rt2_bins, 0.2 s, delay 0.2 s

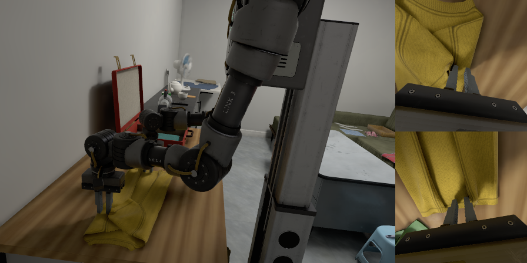R 387 -183 21, -1 0 -100, 100 2 -1, 16. L 442 116 24, -1 0 -100, 100 2 -1, 16. Base. Camera 154 781 520, 5 -95 -31, -99 -8 10

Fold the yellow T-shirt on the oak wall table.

0 134 134 139 135 113 108 154 139 128 138 132 118 107 153 128 128 128
